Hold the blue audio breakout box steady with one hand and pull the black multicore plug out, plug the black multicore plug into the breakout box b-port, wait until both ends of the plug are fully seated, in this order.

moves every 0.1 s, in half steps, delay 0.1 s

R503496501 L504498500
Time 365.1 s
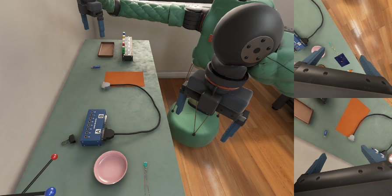C543 R444573436500600500577500436110e451571551 L540575310500600500577500436110e658565314

Re499494492
R504496500e499482498 Le488508502
Re501476502 L503496501
Re501472504
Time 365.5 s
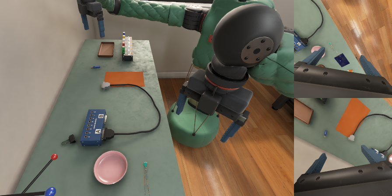C543 R444573436500600500577500436110e452569552 L540575309500600500577500436110e658565314

Re502468499
Re503472501
R502496499e503472501
Re503472501
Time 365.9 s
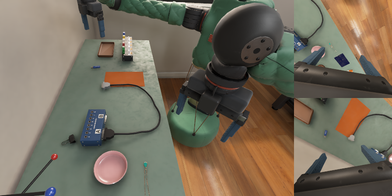C543 R444573436500600500577500436110e453562554 L540575310500600500577500436110e658565314

Re502470495
Re503470497
Re503472497
Re503472497
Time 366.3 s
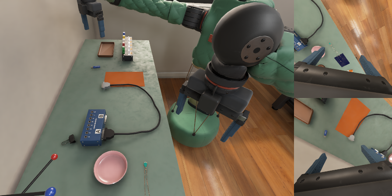C543 R444573436500600500577500436110e454556557 L540575310500600500577500436110e658565314

Re503474497
hold
hold
hold
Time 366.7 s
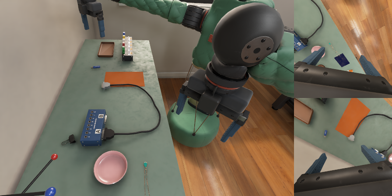C543 R444573436500600500577500436110e455551558 L540575310500600500577500436110e658565314

hold
R505504485496512500481 L489506506500488500460e486490503
R509516467490528497500 L477516513500474500460e481474505
R511528449485544495500 L458528520500456500460e469452509
R511538434480556493500 L447536524500444500469e460446513
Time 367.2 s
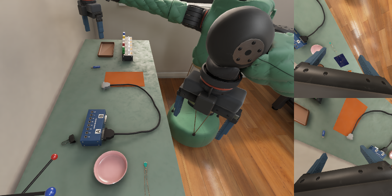C543 R445575433501600497571497429093e455551557 L537577311500600500582500443091e657562315

R513544420477568490500 L436540529499434503500e446466514
R515550411473574487500 L429546533499426503500
R518552406472576483500e490518461 L425552535501424502500
R516550406473576478500e490518463 L427550534501424502500
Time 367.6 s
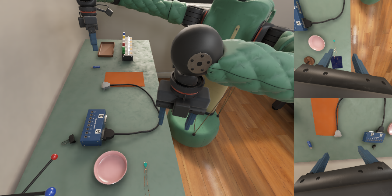C543 R447585417503598480530480407091e453554552 L524586317501600500599499487060e649554317

R517548408473574474500e490520457 L429548533501424502500
R517548408472574470500 L426550537498422501500
R515548409472572466500 L425550535498424501500
R515548411473570463500 L425550535499424503500
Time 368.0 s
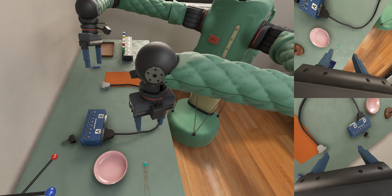C543 R449596397504592460474463411091e451557545 L508597323501600500591499542060e634558321

R516550406474570459500 L426550537501422502500
R518550406474568454500e492534445 L426550537501422502500
R515548409475564452500e493536443 L427550534498424501500
R515544411475560452500e494542440 L429548533498426501500
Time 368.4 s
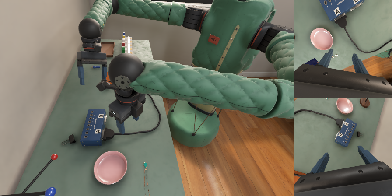C543 R452607378506581442425465444091e450564537 L491609331500600501555499584060e618562327

R516542417475554452500e496542439 L433544532499430503500
R512538429477544457500 L444538528501440502500
R508526448483534468500 L458526520501456502500
R509514462490524478500 L473516514498470501500
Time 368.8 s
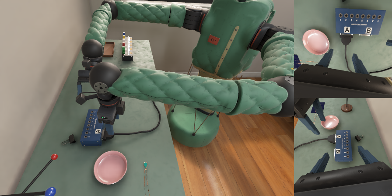C543 R454617361506569428402490482091e449570527 L477619337500600500508500600060e605567334

R506504483494512489500 L489508506498484501500
R506498493497504497500
hold
hold
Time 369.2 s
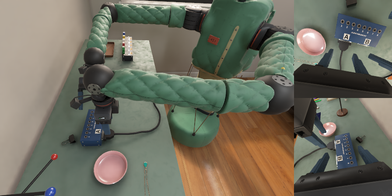C543 R455620356505564424400500493091e449573524 L473622339500600500493500600060e601568337

R503498501500500500500
hold
R503496501 L504494500
hold
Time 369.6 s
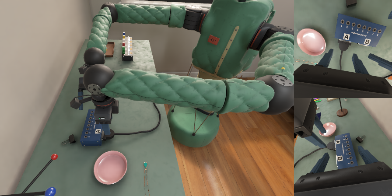C543 R455620356505564424400500493091e449573524 L473622339500600500494500600060e601568337

hold
hold
R503510490 L501518502
R501524480 L499540503
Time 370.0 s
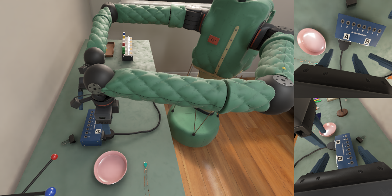C543 R455620356505564424400500493091e449573524 L473622339500600500494500600060e601568337

R501538474 L498560501
R502542471 L497562499
R503534475500502500500 L500556500
R506522481 L503542501
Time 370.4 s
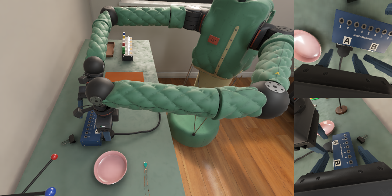C543 R454628350505564424400500493091e449576519 L472634339500600500494500600060e600574337

R504514488 L505526502
R505510490e503512473 L505516502501498502488
R503510486e503510469 L503508501
R504510483e503510469 L502502499500500500500
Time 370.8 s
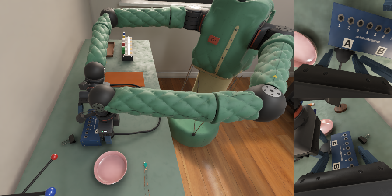C543 R454632347505564424400500494091e449578515 L472640339500600500493500600057e600578337

R505508490
hold
hold
R504496500500500500460 L504494500500500500460
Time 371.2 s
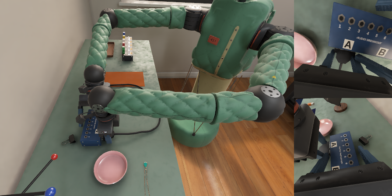C543 R454634345505564424400500494091e450578513 L472641339500600500493500600048e600578338

R504496500500500500460 L504496500500500500460
R502498499500500500460 L502496499500500500490
R503496501500500500490 L503496501500500500490
R503496501500500500490 L503496501500500500490
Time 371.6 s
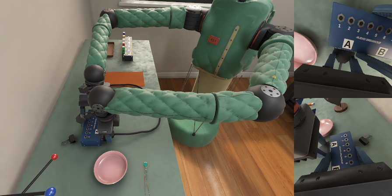C543 R455634345505564424400500494074e450578513 L472641339500600500493500600039e600578338

R503496501500500500490
hold
L504496500
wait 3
R500496500 L506496498500506500500
R500496500500502500500 L509496495500512500500
R498496501 L511496494500514500500
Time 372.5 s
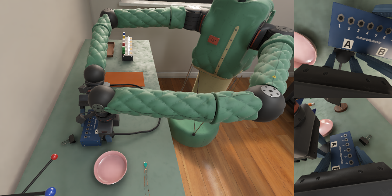C543 R455634345505564424400500494075e450578513 L472641339500600500494500600039e600578338

R496496501 L513496495500510500500
L513498501500496500500
L511498507500482500500
L511498513499472498500
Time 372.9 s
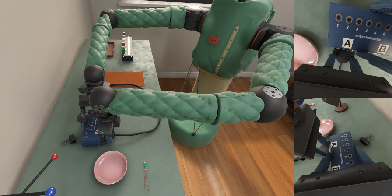C543 R455634345507564424400501493075e450579513 L473641339499600500499500600039e601578337

L511496513501474497500
L510498505501494497500
L511498496500514500500
L513498489500526500500
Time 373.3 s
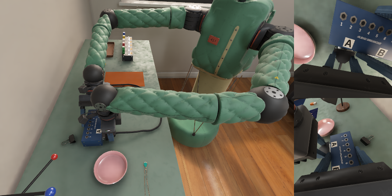C543 R455634345508564424400501491075e450579513 L473641340499600500485500599039e601578336

L515498488499526498500
L514498497501506497500
L512498504501486497500
L510496509499480498500
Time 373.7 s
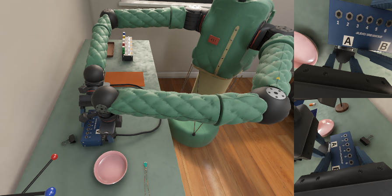C543 R454634345506564423400501493075e450579513 L475641339499600500499500600039e603579336

L506494511500484500500
R504496500 L506496504500496500500
R507496502 L507498497500506500500
R509496501 L507496495500508500500
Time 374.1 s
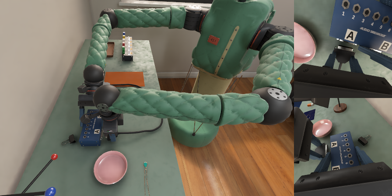C543 R454634345505564423400500494075e450578513 L476641340500600500488500599039e603578335

R509496501500498500500 L506496498500506500500
L504496500
R504496500
hold
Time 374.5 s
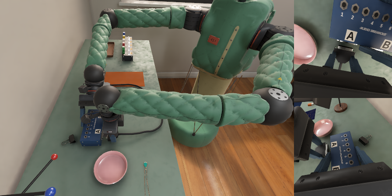C543 R454634345505564424400500494075e450578513 L476641339500600500493500600039e604578335

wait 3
R504494500
R507492502
hold
hold
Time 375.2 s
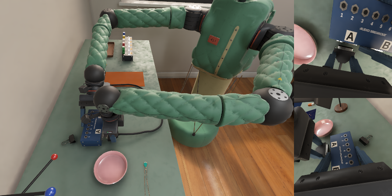C543 R455634345505564423400500494075e450578513 L476641339500600500493500600039e604578335

R503492501501500502514
R503492501501500502512
R504494500
hold
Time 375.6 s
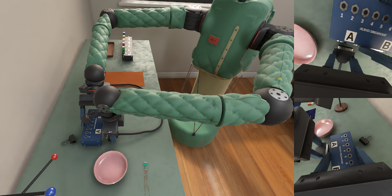C543 R455633345505565424400500494086e450578513 L476641339500600500493500600039e604578335

hold
R502496510 L502496510
R502492523 L501496525
R500492540 L499494543
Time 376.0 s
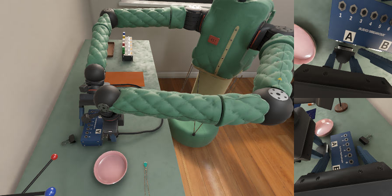C543 R455633346505565424400500494087e450578514 L476641341500600500493500600039e604578335

R501494553 L500494556
R499496558 L497496561
R499498558 L496496562
R499500549 L495496553
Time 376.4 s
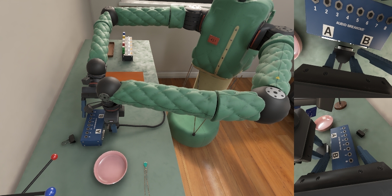C543 R454632357505565424400500494087e449578523 L475641352500600500493500600039e602578336

R501502536e501504519 L493496537
R503500520e500500506 L494498519
L500496506
R504498500500500500500
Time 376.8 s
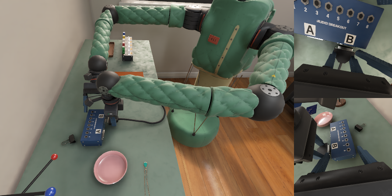C543 R454633364505564424400500494087e449577531 L474641359500600500493500600039e599578338

R504496499500500500460
R503496501500500500460 L503496501
R503496501500500500460
R503496501500500500460
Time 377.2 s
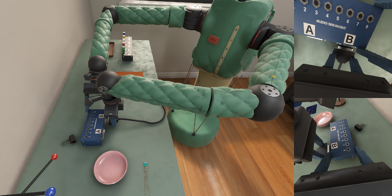C543 R454633364505564424400500494075e449577531 L474640359500600500493500600039e599578338

R503496501500500500490 L503496501
R503496501500500500490
R503496501500500500490
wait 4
L500498500
R504496500 L498498501500498500500
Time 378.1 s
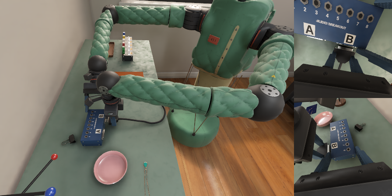C543 R454633364505565424400500493075e449577531 L474640359500600500493500600039e599578338

L496498501
R506496500 L494496502
R509496501500498500500 L496496500499498503500
L494496500501496502500
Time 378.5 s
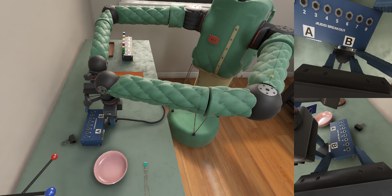C543 R454633364505565424400500494075e449577531 L472641359500600500492500600039e598578339

R511496500 L494496502501492502500
R513496501500496500500 L493496503498490501500
L492496501498498501500
R515496501499494498500 L492496497501512502500
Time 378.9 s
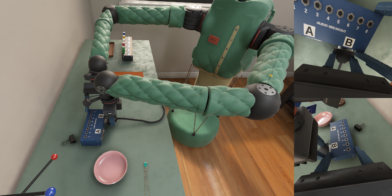C543 R453633364504565424400499494075e449577531 L472641359501600500488500599039e597578339

L493496494501518502500
R519496499 L493496492501518502500
R520496501 L492494497499506503500
R522498500 L493494503499492503500
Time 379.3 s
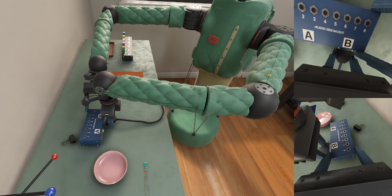C543 R453633364503564423400499495075e449577531 L471641358501600500499500600039e597578340

R522498502501490497500 L491494505500482504500
R524498502 L492494507500480504500
L493494503499490503500
L493494498499504503500
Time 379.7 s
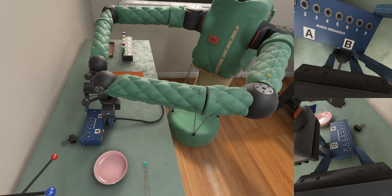C543 R453633364503564423400498494075e449577532 L471641359501600500489500599039e596578340

R523498500 L492494495499512503500
L493494494500516504500
L493494494500514504500
hold
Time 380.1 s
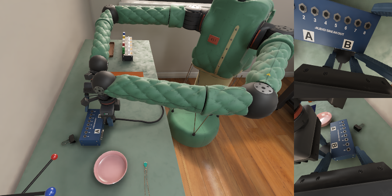C543 R453633364503564423400498495075e449577532 L470641358501600500497500600039e596578340

R522498500 L496494500501502502500
R520498501 L498494501501496502500
R515498501501492497500 L501494502501494502500
R513498499501496497500 L503496501
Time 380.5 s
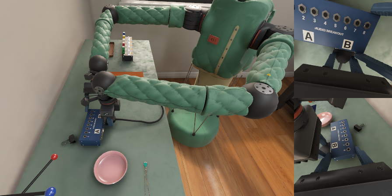C543 R453633364503564423400499494075e449577532 L471641358501600500496500600039e596578340

R508498499 L504496500499496503500
R506498500 L504496500
R504496500499500498500 L504496500
hold
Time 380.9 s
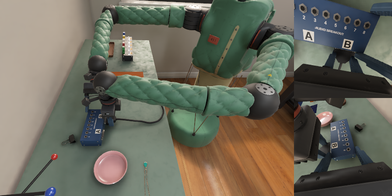C543 R454633364505564424400500493075e449578531 L471641359500600500495500600039e597578340

hold
R503496501500500500514 L503496501501498502521
R503496501500500500510
hold
hold
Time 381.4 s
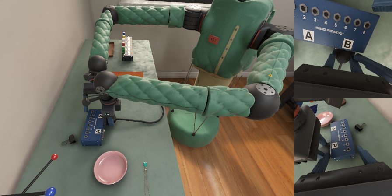C543 R454633364506564424400501493089e449578531 L471641359500600500495500600047e597578339

R503496501 L503492501500500500500
R503492520 L503476501
R501482542501500502515 L503454501
R500460558 L503432501
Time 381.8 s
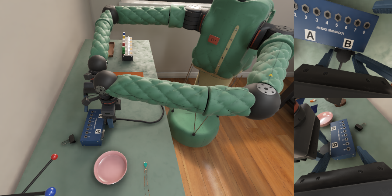C543 R454633365505564424400501493085e449578533 L471639358500600500494500600060e597578339

R501442559 L504420500
R501426549500500500500e504480539 L504414500
R501424536e502478527 L504416499
R501432525e503482520 L502430499
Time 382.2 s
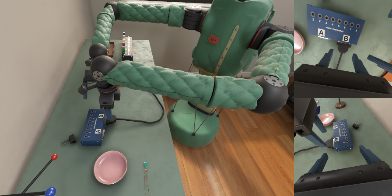C543 R453622377505564424400500493100e450574545 L471624359500600500494500600060e598570339

R503452520 L502450499
R502470510 L503474501
L503488501
hold
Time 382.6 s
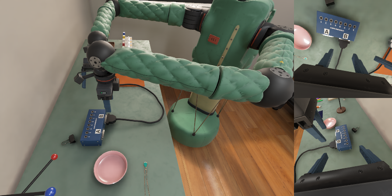C543 R453612381505564424400500494100e451571550 L471613358500600500494500600060e597564340

hold
R504496500
hold
R503496501
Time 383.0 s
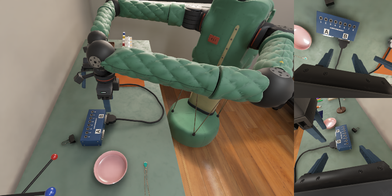C543 R453612381505564424400500493100e451571550 L471613358500600500494500600060e597564339

L503496501
hold
hold
hold
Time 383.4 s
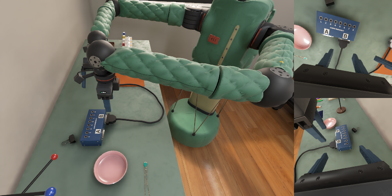C543 R453612381505564424400500493100e451571550 L471613359500600500494500600060e597564340

hold
hold
hold
hold
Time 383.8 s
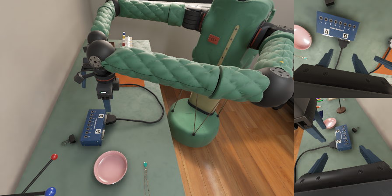C543 R453612381505564424400500493100e451571550 L471613358500600500494500600060e597564339

hold
hold
hold
hold
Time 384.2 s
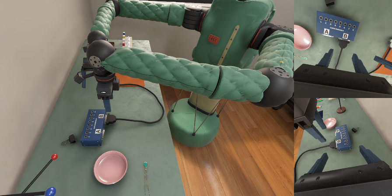C543 R453612381505564424400500493100e451571550 L471613358500600500494500600060e597564339

done
